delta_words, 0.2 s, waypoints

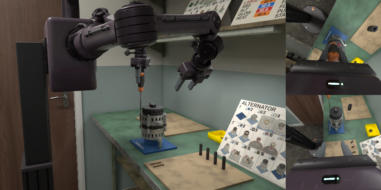R 159 128 921, -28 71 65, 92 0 40, 50. L -12 142 1271, -1 100 0, 61 0 79, 31. Base. Camera 494, 0 17 99, 100 0 0

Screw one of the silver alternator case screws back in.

R right 0 L down 7 close 8 B500500500
